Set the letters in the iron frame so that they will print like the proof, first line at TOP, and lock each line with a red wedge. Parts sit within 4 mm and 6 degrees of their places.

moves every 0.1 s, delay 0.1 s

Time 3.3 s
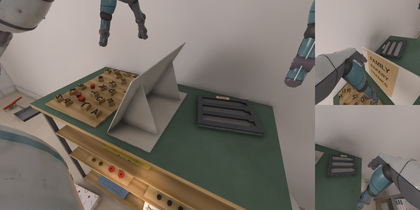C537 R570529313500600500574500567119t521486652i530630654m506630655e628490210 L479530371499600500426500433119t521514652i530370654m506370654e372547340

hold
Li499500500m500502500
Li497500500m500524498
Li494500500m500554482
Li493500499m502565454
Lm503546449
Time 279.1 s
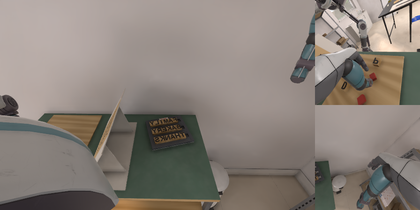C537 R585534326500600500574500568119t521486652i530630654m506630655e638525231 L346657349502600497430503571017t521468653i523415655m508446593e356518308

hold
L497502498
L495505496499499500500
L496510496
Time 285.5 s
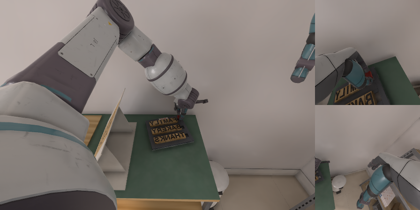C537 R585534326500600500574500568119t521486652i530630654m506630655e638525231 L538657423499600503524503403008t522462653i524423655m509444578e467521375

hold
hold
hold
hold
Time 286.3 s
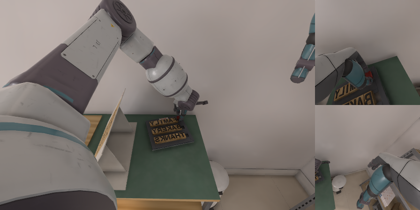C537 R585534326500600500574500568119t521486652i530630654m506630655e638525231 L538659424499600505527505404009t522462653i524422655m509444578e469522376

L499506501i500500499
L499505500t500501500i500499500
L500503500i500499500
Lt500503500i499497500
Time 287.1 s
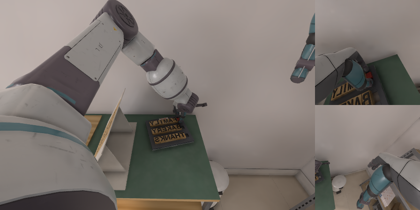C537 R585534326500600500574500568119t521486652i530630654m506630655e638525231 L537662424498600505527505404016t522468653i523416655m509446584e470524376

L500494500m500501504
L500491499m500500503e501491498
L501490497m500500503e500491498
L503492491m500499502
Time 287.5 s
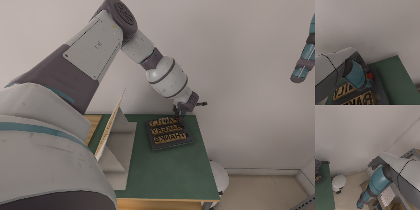C537 R585534326500600500574500568119t521486652i530630654m506630655e638525231 L537660423498600505527505404016t522468653i523415655m509447590e470522376

L505495484m500499502
L505501482
L504506488m499499502
L502509494
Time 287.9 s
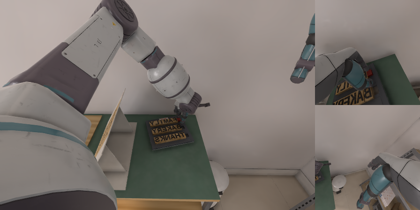C537 R585534326500600500574500568119t521486652i530630654m506630655e638525231 L539658418499600505527505404017t522468653i523415655m509446592e470521375

L500508499
L500501501
L499495500
L500493500
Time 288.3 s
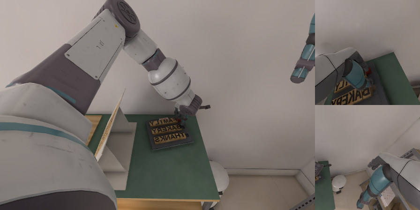C537 R585534326500600500574500568119t521486652i530630654m506630655e638525231 L539660417498600505527505404017t522468653i523416655m508446593e472522375

hold
L500499500
hold
hold
L499492500
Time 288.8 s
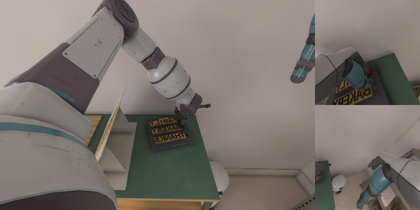C537 R585534326500600500574500568119t521486652i530630654m506630655e638525231 L539659417498600505527505404017t522468653i523416655m508446593e471521375

L496483500
L484469501500502499500
L470461501500504499500
L459455502500506498500
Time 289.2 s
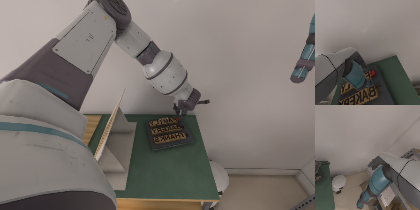C537 R585534326500600500574500568119t521486652i530630654m506630655e637525231 L535650417499600505526505404017t522468653i523416655m508446593e465517375

L455456502501506497500e425479487
L457461502501506496500
L464467501501505496500
L469471501501504496500
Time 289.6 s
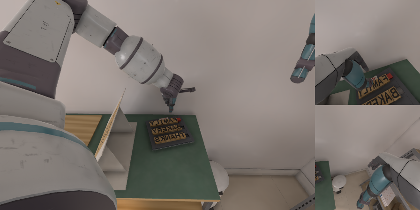C537 R585534326500600500574500568119t521486652i530630654m506630655e638525231 L519633418504600506518505402017t522468653i523416655m508446593e437509370

L472473502502504496500
L476478502501503496500e444519483
L480482501501503497500e453523485
L482485501501502497500e460520485
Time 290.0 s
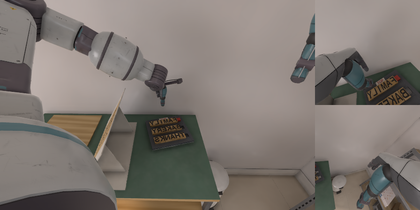C537 R585534326500600500574500568119t521486652i530630654m506630655e638525231 L508623419511599508513506401017t522468653i523416655m508446593e411513362

L484484501502502497500e469510485
L485484500501502497500e478493484
L484482500501503497500e486473482
L478479501502503497500e493453477
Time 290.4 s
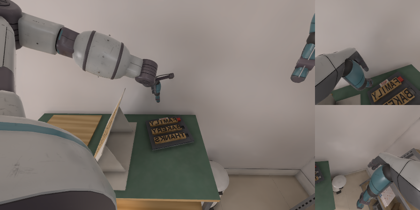C537 R585534326500600500574500568119t521486652i530630654m506630655e638525231 L502616418515598509510508401017t522468653i523416655m508446593e397517355

L473473501502504496500e490447470
L470472501502504496500e487453467
L465467501503504495500e482457461
L458462502503505495500
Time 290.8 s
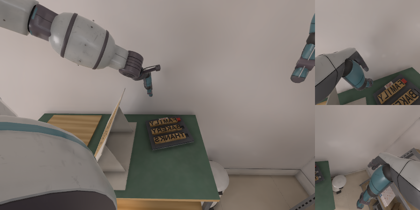C537 R585534326500600500574500568119t521486652i530630654m506630655e638525231 L491606419521597511505510401017t522468653i523416655m508446593e392499345

L451457502503506495500
L446456502503507496500
L442461501503507497500
L437468501502507499500
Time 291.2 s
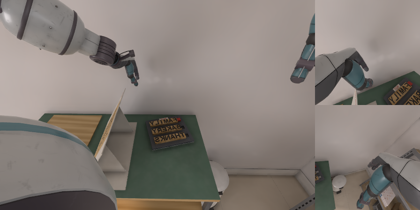C537 R585534326500600500574500568119t521486652i530630654m506630655e638525231 L472589420529595514497515401017t522468653i523416655m508446593e385482324

L434482499502507500500
L432497496502507501500
L433514490501507502500
L435525485501507503500
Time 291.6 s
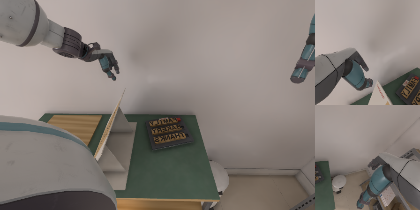C537 R585534326500600500574500568119t521486652i530630654m506630655e638525231 L445584418530594514488518402017t522468653i523416655m508446593e379473306

L440532480501507503500
L445537476501507504500
L448539475500507506500
L450540474499507507500
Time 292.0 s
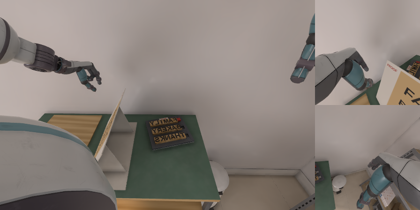C537 R585534326500600500574500568119t521486652i530630654m506630655e638525231 L422597409528595513477519405017t522468653i523416655m508446593e368481295

L450541474499507508500
L449541474499506509500
L449541475498507509500e489514492
L449540474498507509500
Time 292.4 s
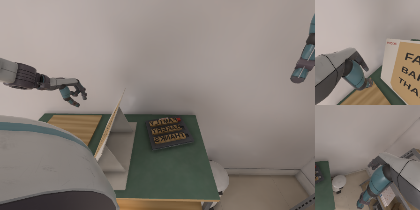C537 R585534326500600500574500568119t521486652i530630654m506630655e638525231 L401613398518598510467516407017t522468653i523416655m508446593e361488289

L449541474498507509500
L449540474498507508500
L449540475497507508500
L449541475497507507500
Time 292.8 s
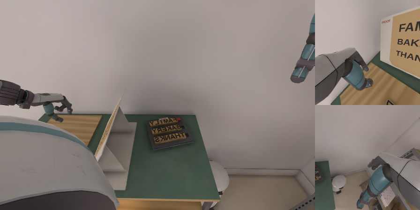C537 R585534326500600500574500568119t521486652i530630654m506630655e638525231 L380629387508599506456509411017t522468653i523416655m508446593e356495286

L450541475498507506500
L450540475499507505500
L454537477499506504500
L462532480499505502500
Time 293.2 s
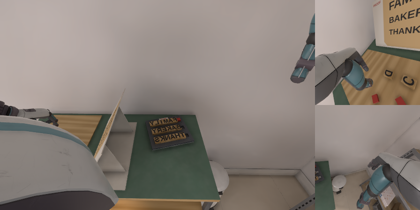C537 R585534326500600500574500568119t521486652i530630654m506630655e638525231 L359646377501600504447504415017t522468653i523416655m508446593e351505284

L473526486499504501500
L485519493
L495512498
L499505500
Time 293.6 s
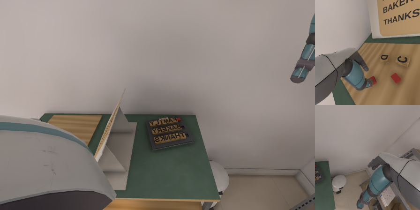C537 R585534326500600500574500568119t521486652i530630654m506630655e638525231 L350656372501600503443503418017t522468653i523416655m508446593e348514284

hold
L500500500
hold
hold
L498502498499500500500e499502499
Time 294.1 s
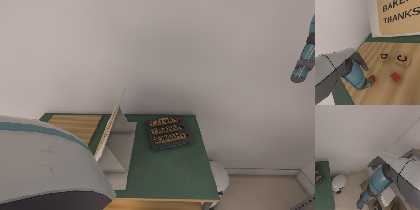C537 R585534326500600500574500568119t521486652i530630654m506630655e638525231 L350656372501600503443502418017t522468653i523416655m508446593e348515284

L496505495498500500500
L496510495
L498515498t500498500i500502500
L500515500t500495500i501506500
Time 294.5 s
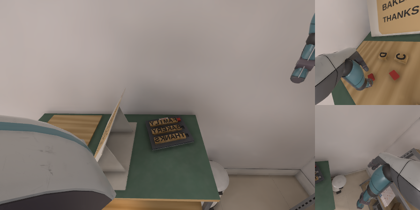C537 R585534326500600500574500568119t521486652i530630654m506630655e638525231 L348658370501600501443501418017t522468653i523416655m508446593e348516284

L500513501
L500507500t500496500i501505500
Li500503499
Lt500492498i501509498m500500497
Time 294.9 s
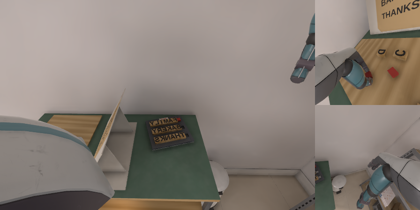C537 R585534326500600500574500568119t521486652i530630654m506630655e638525231 L348664370501600501443501418010t522464653i524421655m508446593e347521285

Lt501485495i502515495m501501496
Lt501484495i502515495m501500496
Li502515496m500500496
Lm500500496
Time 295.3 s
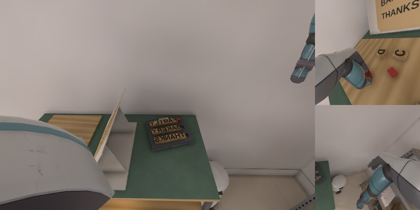C537 R585534326500600500574500568119t521486652i530630654m506630655e638525231 L348664370501600501443501418007t521462653i524423654m509446589e347520285

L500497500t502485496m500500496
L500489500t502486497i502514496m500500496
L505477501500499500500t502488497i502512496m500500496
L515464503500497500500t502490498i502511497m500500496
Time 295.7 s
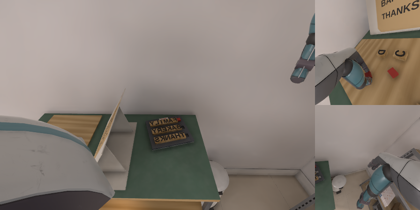C537 R585534326500600500574500568119t521486652i530630654m506630655e638525231 L349662370501600501443501418007t521462653i523423655m509446584e347519285

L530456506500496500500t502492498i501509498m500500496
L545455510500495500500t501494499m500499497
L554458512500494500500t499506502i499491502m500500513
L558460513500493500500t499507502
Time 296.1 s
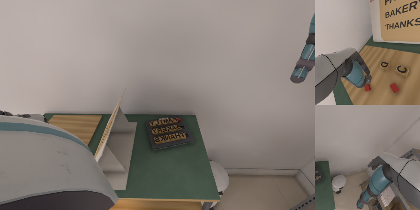C537 R585534326500600500574500567119t521486652i530630654m506630655e638525231 L359646373500600501447501415000t523454651i525432653m509445579e352504284

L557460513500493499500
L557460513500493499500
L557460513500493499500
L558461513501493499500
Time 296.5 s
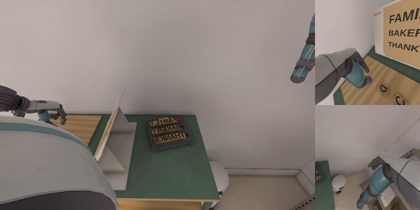C537 R585534326500600500574500567119t521486652i530630654m506630655e638525231 L382630378500600501456500410005t522460653i524423655m509446593e360488286

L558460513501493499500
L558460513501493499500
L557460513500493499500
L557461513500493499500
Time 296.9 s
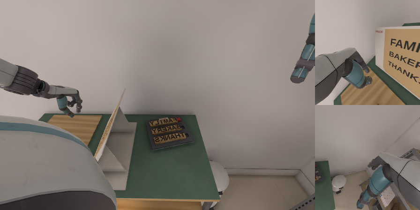C537 R585534326500600500574500567119t521486652i530630654m506630655e638525231 L405614384500600501465501406006t522461653i524423655m509446593e371474290

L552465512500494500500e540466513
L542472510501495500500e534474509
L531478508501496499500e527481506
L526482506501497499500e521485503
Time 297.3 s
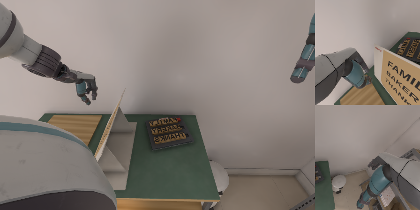C537 R585534326500600500574500567119t521486652i530630654m506630655e637525231 L426600389499600501474501403006t522461653i524423655m509446593e387460295

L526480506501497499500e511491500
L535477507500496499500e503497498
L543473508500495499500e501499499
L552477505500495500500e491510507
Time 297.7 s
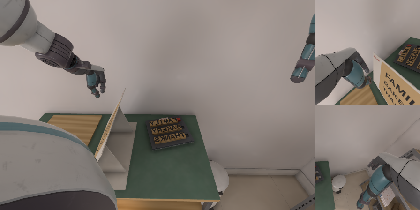C537 R585534326500600500574500568119t521486652i530630654m506630655e638525231 L438591392500600502479502402006t522461653i524423655m509446593e394455296

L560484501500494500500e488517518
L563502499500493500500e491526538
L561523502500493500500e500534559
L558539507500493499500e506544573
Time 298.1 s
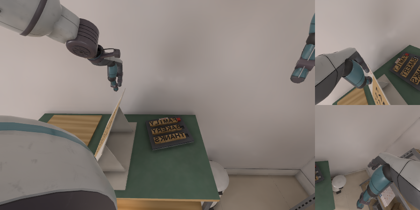C537 R585534326500600500574500568119t521486652i530630654m506630655e638525232 L460585393499600502488501401006t522461653i524423655m509446593e392460304

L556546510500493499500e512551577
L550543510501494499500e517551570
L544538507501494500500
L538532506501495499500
